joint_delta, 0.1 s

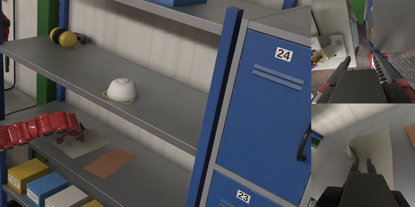R joints 36 7 -27 25 -12 -32 -19, 701 -170 41, 62 37 -69, -2 -87 -48, 23. L joints 68 36 -30 5 17 -40 -1, 623 356 236, 0 0 -100, 0 -100 0, 80. Torso joints 800. Camera -446 -1409 1057, 73 53 -43, 63 -76 13

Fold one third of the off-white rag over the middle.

R404498532543454471468506 L501500499500500500500500
